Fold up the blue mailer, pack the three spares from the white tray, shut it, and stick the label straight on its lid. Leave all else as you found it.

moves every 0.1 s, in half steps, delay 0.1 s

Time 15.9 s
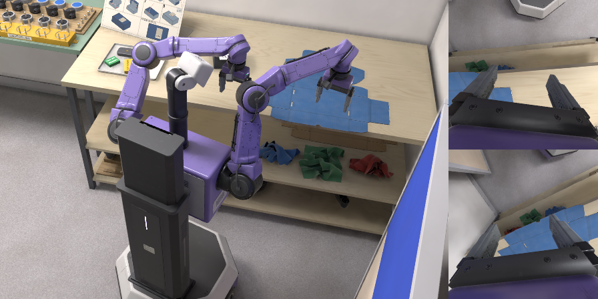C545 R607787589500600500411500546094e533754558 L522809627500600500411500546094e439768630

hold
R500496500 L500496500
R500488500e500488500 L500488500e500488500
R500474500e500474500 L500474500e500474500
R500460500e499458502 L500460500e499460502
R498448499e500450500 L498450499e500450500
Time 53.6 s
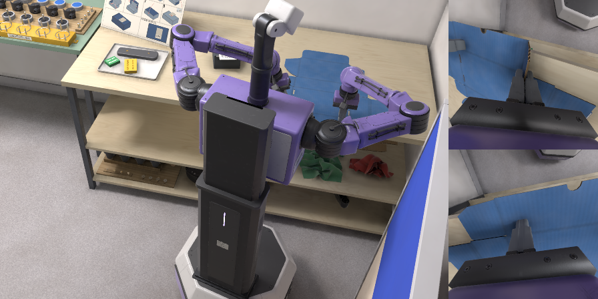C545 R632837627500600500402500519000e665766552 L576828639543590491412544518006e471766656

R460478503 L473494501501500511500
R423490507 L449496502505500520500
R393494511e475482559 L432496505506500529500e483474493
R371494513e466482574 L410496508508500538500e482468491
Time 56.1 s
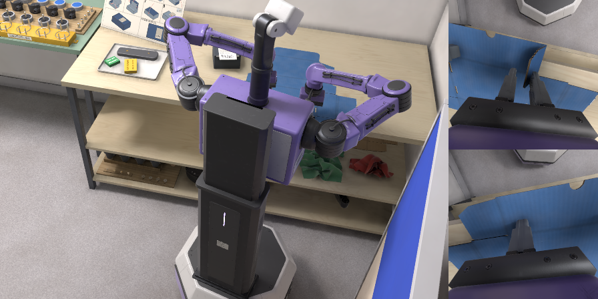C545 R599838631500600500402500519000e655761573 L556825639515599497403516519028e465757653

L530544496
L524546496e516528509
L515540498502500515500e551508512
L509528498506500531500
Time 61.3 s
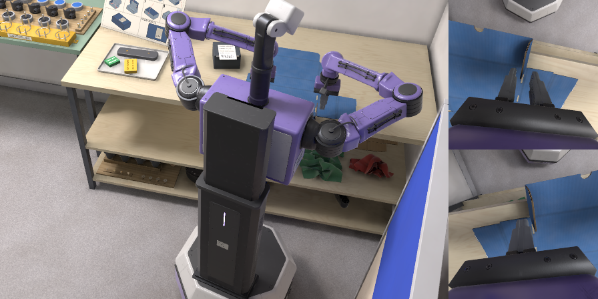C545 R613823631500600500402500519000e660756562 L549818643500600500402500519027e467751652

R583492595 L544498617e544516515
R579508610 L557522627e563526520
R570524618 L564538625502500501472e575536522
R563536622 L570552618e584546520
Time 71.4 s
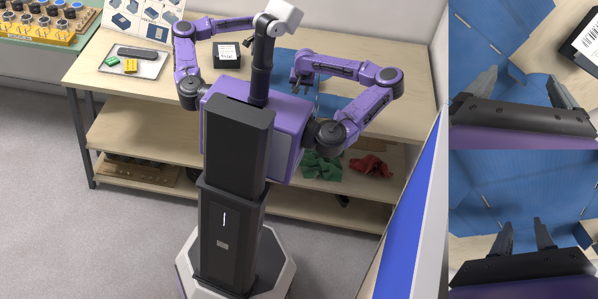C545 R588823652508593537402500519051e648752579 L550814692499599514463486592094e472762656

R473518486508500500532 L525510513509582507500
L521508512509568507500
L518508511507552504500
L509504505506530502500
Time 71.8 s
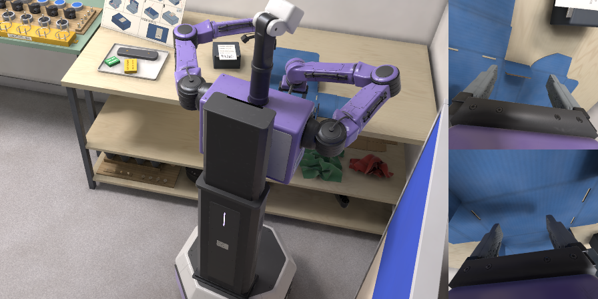C545 R583826649508590542402500519084e646752582 L555816694502598519510481598094e474766657

R498500499 L504502501
hold
hold
hold
R500522500
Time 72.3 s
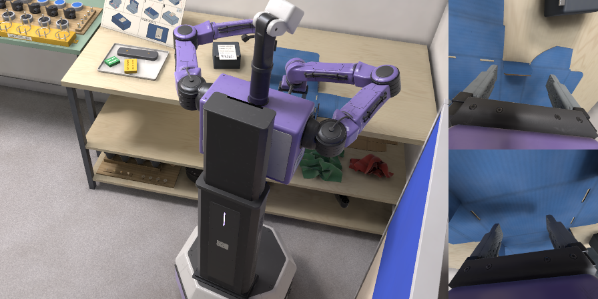C545 R583826649508590542402500519084e646753582 L555816694504598521519479596094e474767657

R498540499
R499548498
R498538499e500524508 L502506501
R500528500 L507536498
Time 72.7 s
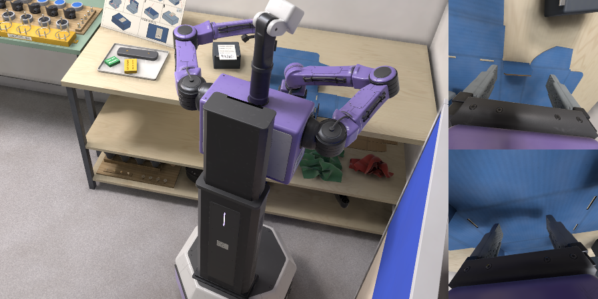C545 R582833649508591542402500519084e645755583 L555816694504598521519479596094e473767657

R500522500 L510566495
R502516501 L508576494e505538504
R500516500 L503562490
R500512500 L499534481498500499500
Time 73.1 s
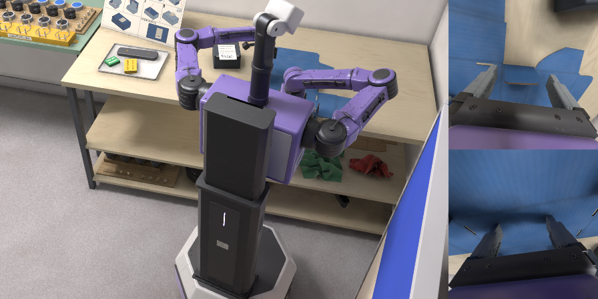C545 R583836649508590542402500519083e645758584 L557827694504598521519479596094e474771657

R500516500 L496510472
L494488471494500500500
L494476471491500502500
L495472467487500502500
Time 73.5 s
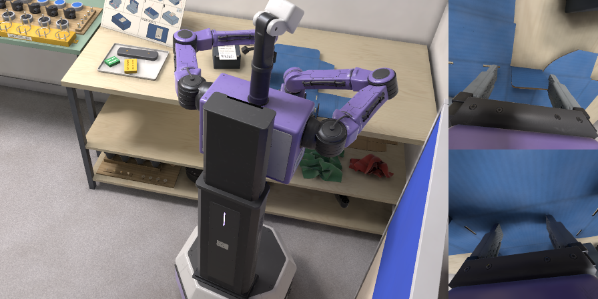C545 R583836649508590543402500519083e645757584 L556827690504598520518480596094e473772657

L495468461484500504500
L493468459484500504500
R501516502498500499500 L494468455484498504500e499482498
L497474451482492503500e499484498
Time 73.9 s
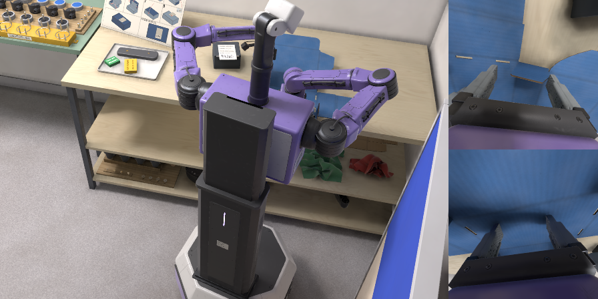C545 R582836649508590542402500518083e645757584 L555821683502599513518487597094e472769657

L500480450482482503497e502486499
L502490449480472503500
L504498451481466501490
L505506454485462502500
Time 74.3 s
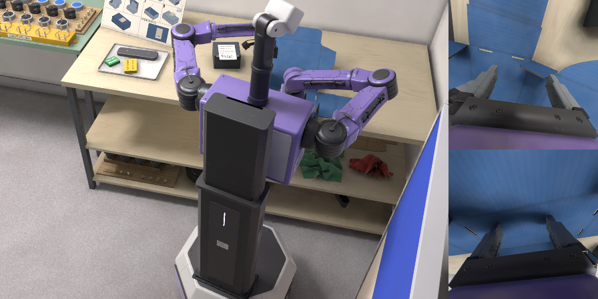C545 R582836648508590542402500518083e645758584 L555816675501600506507494600084e472765656

L504516456489460501492
L505524454491462502500
L502528457494464500500
L500530463494470500500
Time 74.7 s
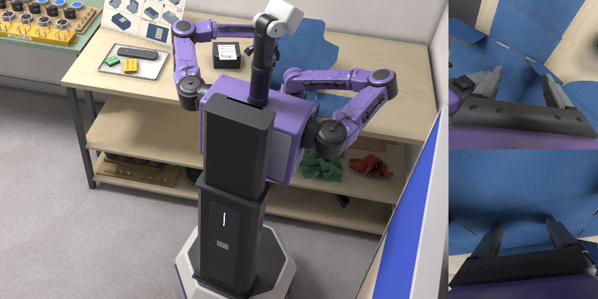C545 R582836648508590542402500518083e645758584 L555817667500600502483498599076e472762656

L500532471494476500500e496510501
L501532484
R501514502 L500532494
R501498502 L499528502
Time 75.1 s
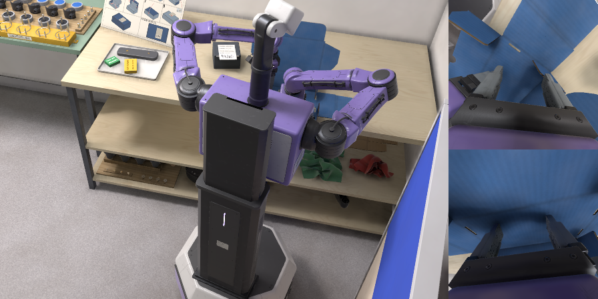C545 R582836648508590543402500518083e645758584 L555819662500600502471498596075e472761656

R500480500
R496466486499500504500
R487462465500498506460e517480476
R467468428501496511460e518484474
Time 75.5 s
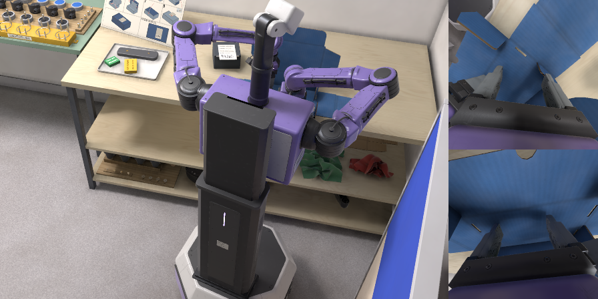C545 R582833647507591542402499518084e645756583 L555822662499600501470499596075e472762656

R444478405501494513460e516488480 L500508500
R423490397502492515460
R410504401501492517467
R395522418498490520500e469508537
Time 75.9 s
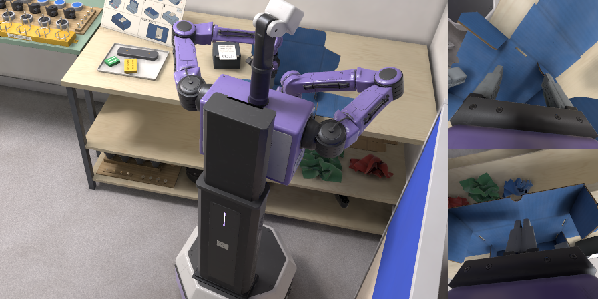C545 R569829629496590544402489514000e647752580 L555822662499600501471499596076e472762656

R386534440496490522500e455528554
R398536463494492521500
R421528479495494517500
R455516489
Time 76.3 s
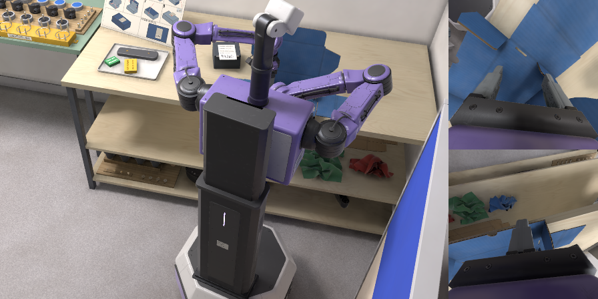C545 R553834621485590541403479510000e641756587 L555822662500600501471499596076e472762656

R480508496
hold
R499502502
hold
hold
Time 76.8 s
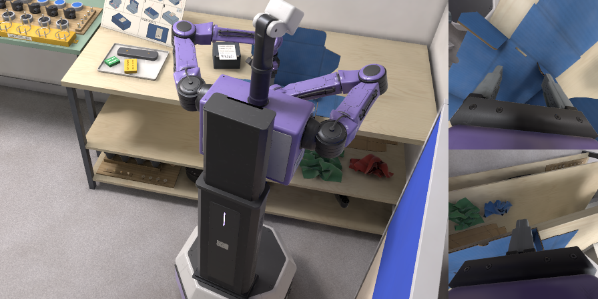C545 R549835620481590541403476509000e638758590 L555822662500600501471499596076e472762656

hold
R501502502
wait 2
R497522518509502498500 L499508502
R493542531518504497500 L499508504
R493552533516504496500e476538526 L498508506
R497542524 L498508508496500499496
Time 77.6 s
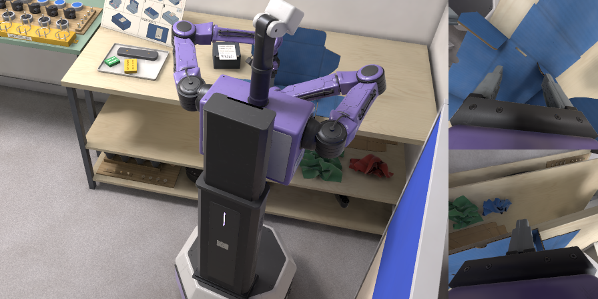C545 R548840623483587546403477509000e635762593 L555822662499600501471499596075e472762656

R503516520 L498508508
R503492518 L498508506498500499495
R504472516
R503462511 L499508502498500499496
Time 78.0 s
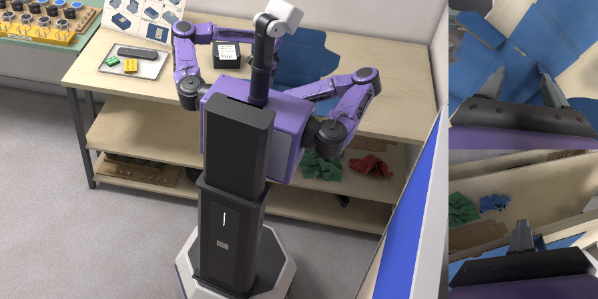C545 R548842626484586548403477509000e635762593 L555822663500600501471499596068e472762656

R502456513
R503450520
R504448528e512478487
R507450535502500501500e510480486
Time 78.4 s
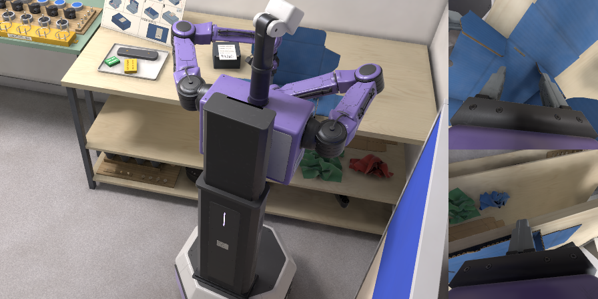C545 R549836628484586548403477509000e635758592 L555822664500600502471498596064e472762656

R511454543e508484488
R511460549e507486490
R512470545e506494493
R514476546e508498494
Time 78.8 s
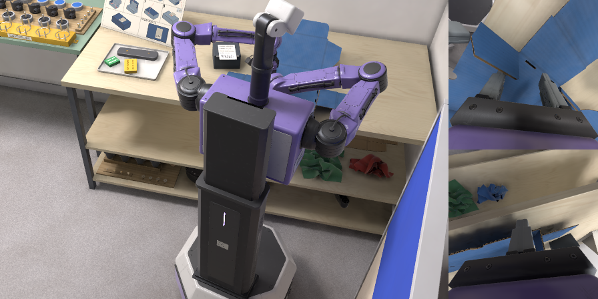C545 R550827635484586548403477509000e637755590 L555823664500600500471500596064e471763656

R516484544e505502497
R513492543e502506501 L500500500498502499500
R508496531 L496498499489514501500
L490498497479528502500
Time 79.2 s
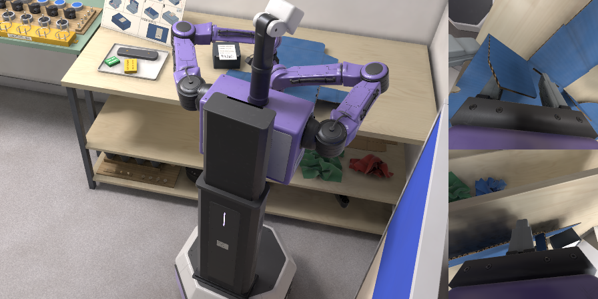C545 R553824642484586548403477509000e638755589 L555822664500600500471500596063e471763656

R504498509 L487496494470538504500
L485496496470542502500e505520504
L482496499480556498500e499520502
L479498502494564492500e485524500
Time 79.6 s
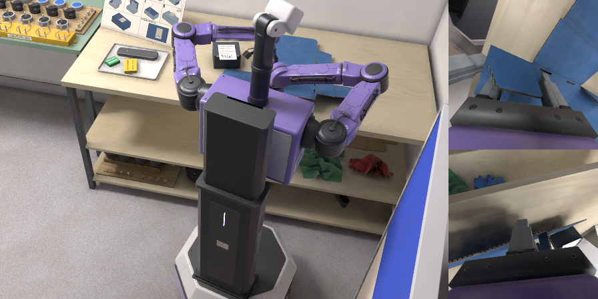C545 R553824645484586548403477509000e638756589 L553822663497599485490514598064e472765656

L481504501507550491500
R499498496 L490506499514526494500
R509492477496500499500
R527484458492502498500 L500504500506502500497
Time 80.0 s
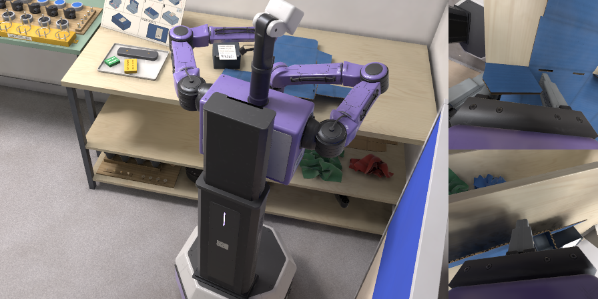C545 R553824645484586548403477509000e638756589 L550822664497599487520514597064e469768656

R559474440488502497500e546474449 L500502500
R590472434485502496500e570482424
R621472441481502493500e584494403
R639478452479502494500e586506389
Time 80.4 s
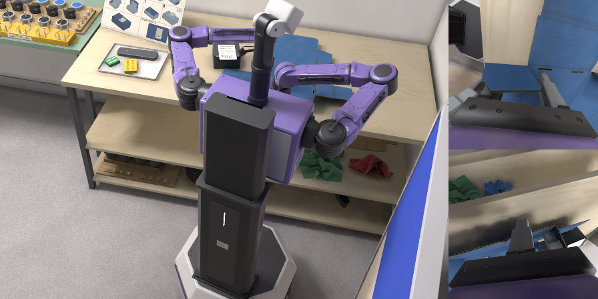C545 R562820636486589543403479511000e646752581 L550822664497599489521511597061e469768656

R648480461479502494500e578514381
R651480466479502494500e563516383
R651482468477502491500e550518390
R651486475477504491500e538522403
